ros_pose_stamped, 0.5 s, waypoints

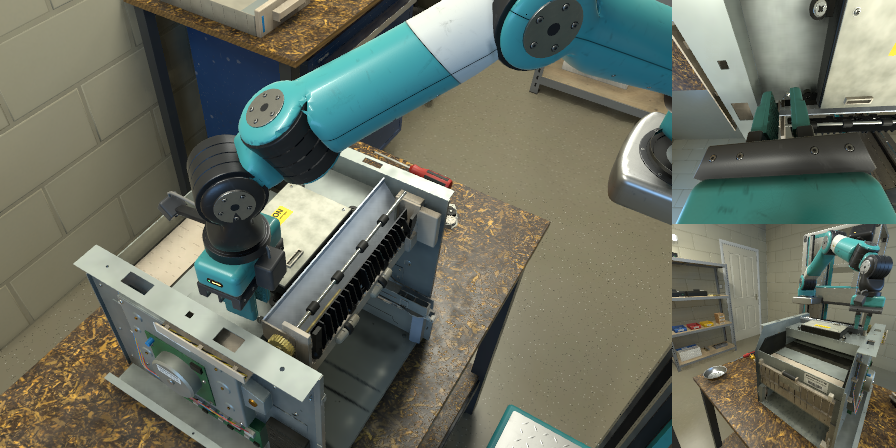R 603 361 346, 0 0 -100, 15 -99 0, 18. Camera 278 664 941, 38 -57 -73, -83 -55 0
pose: {position: {x: 0.6028, y: 0.3606, z: 0.3458}, orientation: {x: 0.997, y: 0.074, z: 0.002, w: 0.001}}
gripper: {position: 0.0180}

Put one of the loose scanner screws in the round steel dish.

pose: {position: {x: 0.6030, y: 0.3593, z: 0.3118}, orientation: {x: 0.997, y: 0.074, z: 0.001, w: 0.001}}
